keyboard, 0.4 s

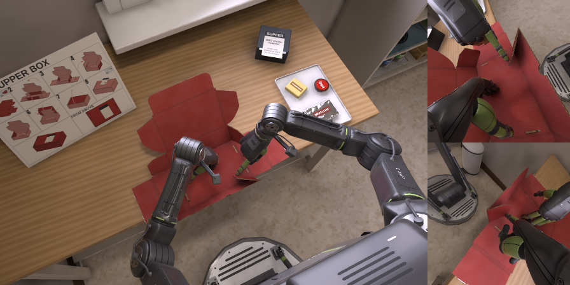R 161 1054 392, 32 93 20, -78 38 -49, 0, tips 29 83 80, 30 143 98, 6 40 64, -10 38 59, -13 28 93. L -35 1069 330, -30 92 -24, -69 -39 -61, 88, tips 15 5 124, 21 -97 126, 4 -100 125, -13 -99 121, -28 -99 105. Base. Camera 1885, 1 92 38, 100 -1 0

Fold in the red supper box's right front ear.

R> d12 r4 w15 i1 e2 l1 index -6 3 -5 L> z4 index 0 -1 -1 middle -1 1 0
